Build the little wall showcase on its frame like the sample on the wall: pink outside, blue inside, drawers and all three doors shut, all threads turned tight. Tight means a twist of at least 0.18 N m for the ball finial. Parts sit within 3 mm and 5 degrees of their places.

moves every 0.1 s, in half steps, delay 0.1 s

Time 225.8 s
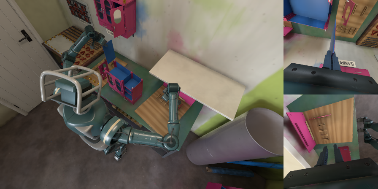C560 R552715369505597525433522429020e542687285 L430690482530587540425495566003e359692446

R500500500 L498446448492500501500e496442489
L498474458494500500500e488464489
L498508475e480486492
L499526492e476500493
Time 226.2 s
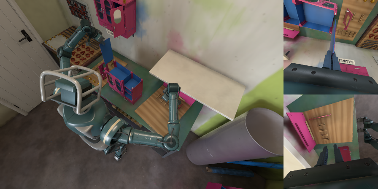C560 R552714369505597525433522429020e542686285 L429678471529589535425499566003e358679443

L500522500e483502495
L500508500
hold
hold
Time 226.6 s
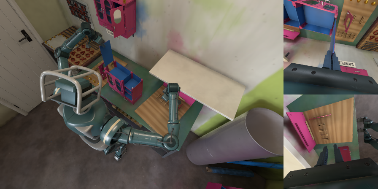C560 R552714369505597525433522429020e542687286 L429682470529589534425499566003e354679442

hold
L501506502
L501514502
L500518500
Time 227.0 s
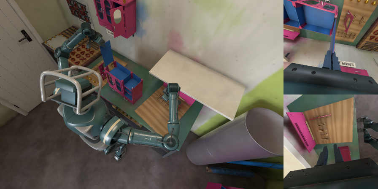C560 R552714369505597525433522429020e542687286 L429683470529589534425499566003e354680442

L500518500
L500518500
L500516500
hold
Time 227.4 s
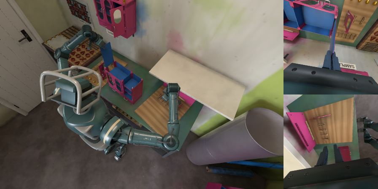C560 R552714369505597525433522429020e542687285 L429687470529589534425499566003e353682442

L499502498
hold
hold
L501524502
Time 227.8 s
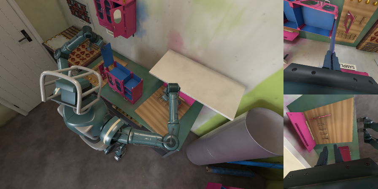C560 R552714369505597525433522429020e542687285 L429688470529589534425499566003e352682442

L501550502498502501500
L499572503
L498582501
L500588500
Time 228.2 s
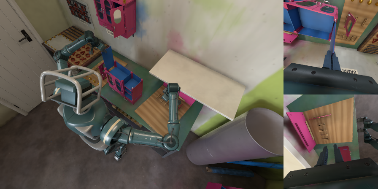C560 R552714369505597525433522429020e542687285 L429700470529590533425500566003e349687442

L500590500e471528491
L500590500e473522490
L498590501
L498588501
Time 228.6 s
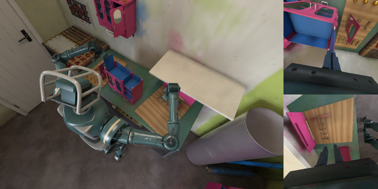C560 R552714369505597525433522429020e542687285 L429719470529590533425500566003e343693440

L500588500
L500578500
L500568500
L500546500
